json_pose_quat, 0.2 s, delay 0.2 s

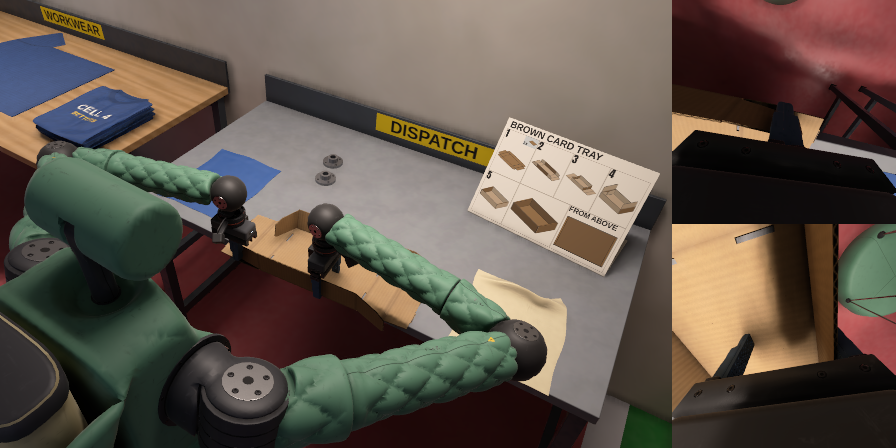R 593 -43 13, 3 0 -100, -100 -9 -3, 90. L 519 198 34, 0 0 -100, -9 100 0, 0. Base. Camera -215 -585 1054, 64 41 -65, 55 -83 2
{"right": {"position": [0.593, -0.043, 0.013], "rotation": [0.012, -0.739, 0.674, -0.011], "gripper": 0.090}, "left": {"position": [0.519, 0.198, 0.034], "rotation": [0.001, 0.046, -0.999, 0.001], "gripper": 0.000}, "base": [0.000, 0.000, 0.000]}

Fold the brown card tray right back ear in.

{"right": {"position": [0.593, -0.043, 0.005], "rotation": [-0.001, -0.739, 0.674, -0.001], "gripper": 0.091}, "left": {"position": [0.558, 0.195, 0.034], "rotation": [0.000, 0.047, -0.999, 0.001]}}
